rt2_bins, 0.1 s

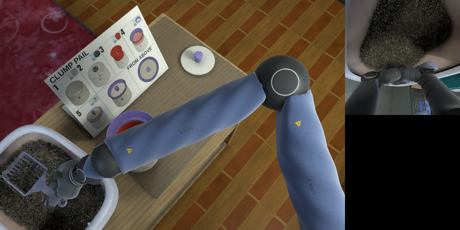R 835 131 152, 39 50 -77, -76 65 5, 0, tips 0 -2 164, 15 -25 119, -15 33 179. Base. Camera 444 -27 1173, 30 -26 -92, -65 -76 0

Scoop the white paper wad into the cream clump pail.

0 122 146 127 127 133 128 255 128 128 128 128 126 127 128 128 128 128 128 128
